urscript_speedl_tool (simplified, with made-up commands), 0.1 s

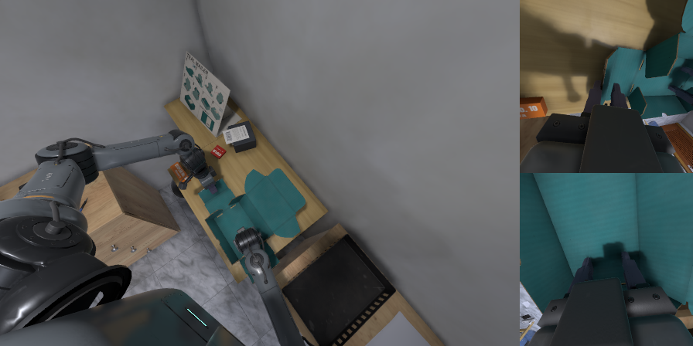R -59 924 80, -10 99 14, 82 0 57, 54. L -208 874 282, 16 96 -22, 55 -27 -79, 21. Base. Head 35 68. Camera 941, 0 93 38, 100 0 0

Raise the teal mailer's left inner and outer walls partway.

right: speedl(in_tool([0.000, 0.000, 0.000, 0.00, 0.00, 0.00]), a=5)
right: rq_move(109)
left: speedl(in_tool([0.000, 0.000, 0.000, 0.00, 0.00, 0.00]), a=5)
left: rq_move(255)
set_base([0.000, 0.000, 0.00])
set_head([0.00, 0.00])
